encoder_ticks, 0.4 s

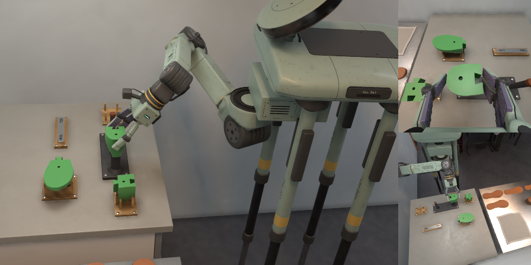R joints 65 106 -53 140 -90 89 76, 617 72 137, 64 7 -76, 10 -99 -1, 74. Torso joints 605. Base. Camera 584 1336 1072, -13 -80 -58, -99 9 9
2782,3258,1444,3644,1024,3059,2915,74,605,0,0,2048

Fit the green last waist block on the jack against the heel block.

2765,3288,1491,3584,1112,3094,2890,112,605,0,0,2048
